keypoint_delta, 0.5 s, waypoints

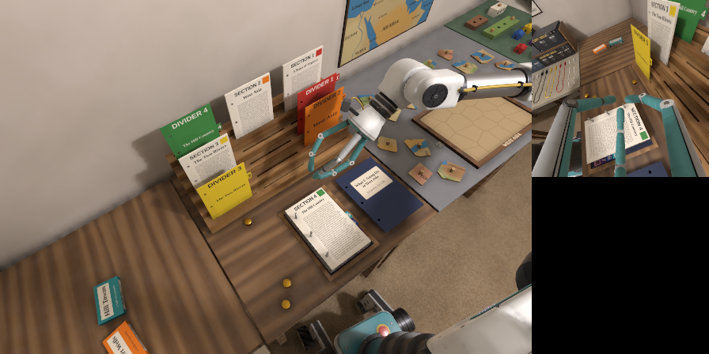R 75 635 414, -68 64 -37, 12 59 80, 20, tips 0 -16 199, 14 8 199, -14 8 199. Base. Camera 1607, -7 84 54, 100 9 0

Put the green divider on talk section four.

R342404537507520511475484532t500500500i500500500m500500500 B500500500
